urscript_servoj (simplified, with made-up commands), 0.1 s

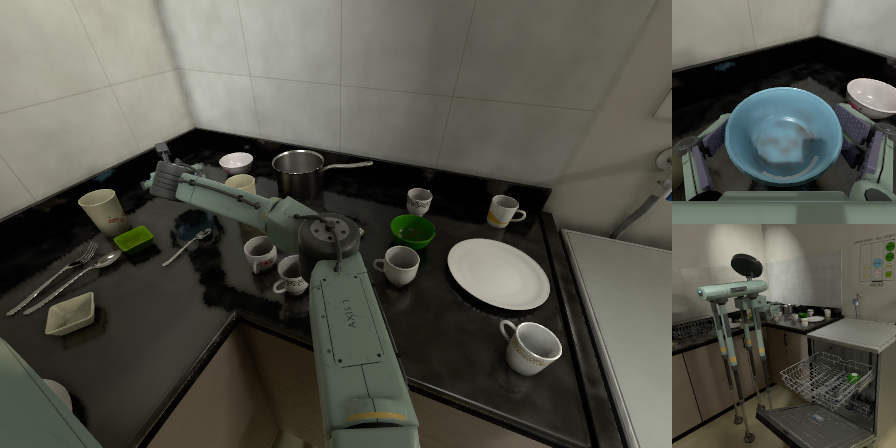R joints -34 90 -86 65 38 -45 -124, 594 787 945, 43 81 -41, 88 -47 0, 114. Torso joints 604. Base. Head 32 39. Camera 229 45 1345, 66 41 -63, 52 -85 0
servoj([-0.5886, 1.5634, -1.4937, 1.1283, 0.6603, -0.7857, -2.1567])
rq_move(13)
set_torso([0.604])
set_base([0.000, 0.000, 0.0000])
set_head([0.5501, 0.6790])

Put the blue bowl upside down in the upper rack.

servoj([-0.5883, 1.5686, -1.4874, 1.1301, 0.6659, -0.7908, -2.1628])
rq_move(25)
set_base([0.000, 0.000, -0.0001])
